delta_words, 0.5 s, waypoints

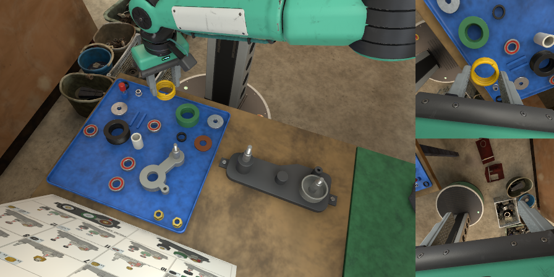R -436 312 690, 1 100 0, -90 1 44, 110. L -80 538 475, 0 100 0, -86 0 -51, 48. Camera 1472, 3 85 52, 100 -4 0

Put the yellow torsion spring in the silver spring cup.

R right 0 L right 161 up 60 near 107 cw 1 close 10
